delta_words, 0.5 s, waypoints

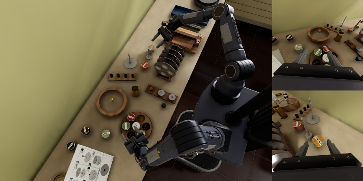R 79 1063 903, -71 61 -35, -44 0 90, 65. L -99 976 215, -45 55 71, 84 0 54, 70. Base. Camera 1138, -6 90 43, 100 6 0

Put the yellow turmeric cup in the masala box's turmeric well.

R left 25 down 36 near 12 tipaway 0 L left 1 down 1 B500500500
